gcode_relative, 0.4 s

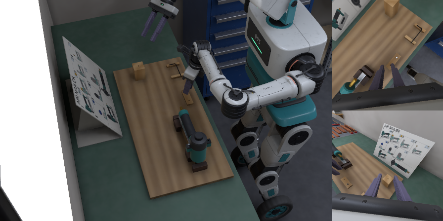R 514 -321 224, 63 42 -65, 56 -83 1, 44. L 413 -59 116, 16 -16 -98, -68 -73 1, 25. Base. Camera 817 1167 1487, -16 -63 -76, -96 27 -3

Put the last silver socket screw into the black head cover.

T2 G91 G1 X-16.5 Y-40.5 Z-40.0 A-0.5 B-1.8 C-5.9 S24.8
